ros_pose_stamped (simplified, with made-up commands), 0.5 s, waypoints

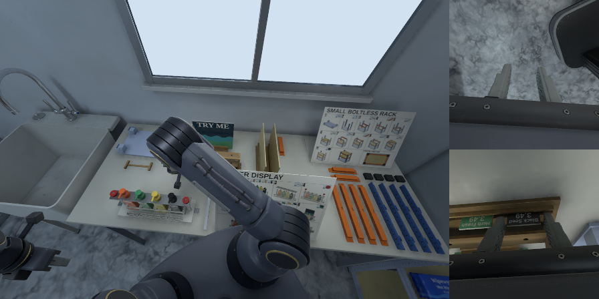R 541 -66 38, 39 -23 -89, 50 86 0, 56. L 298 403 183, 0 0 -100, -50 -86 0, 36. Base. Head -25 52. Camera 41 -30 798, 56 -26 -79, -42 -91 0
right_pose: {position: {x: 0.5413, y: -0.0656, z: 0.0377}, orientation: {x: 0.253, y: 0.938, z: -0.063, w: 0.227}}
right_gripper: {position: 0.0555}
left_pose: {position: {x: 0.2982, y: 0.4028, z: 0.1835}, orientation: {x: 0.965, y: -0.260, z: 0.000, w: 0.000}}
left_gripper: {position: 0.0363}
base: {forward: 0.0000, left: 0.0000, turn_left: 0.000}
head: {pan: -0.435, tilt: 0.909}

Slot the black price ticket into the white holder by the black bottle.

right_pose: {position: {x: 0.5414, y: -0.0665, z: 0.0380}, orientation: {x: 0.253, y: 0.938, z: -0.064, w: 0.227}}
right_gripper: {position: 0.0412}
left_pose: {position: {x: 0.2985, y: 0.4027, z: 0.1835}, orientation: {x: 0.965, y: -0.260, z: 0.000, w: 0.000}}
base: {forward: 0.0000, left: -0.0001, turn_left: 0.000}
head: {pan: -0.433, tilt: 0.909}
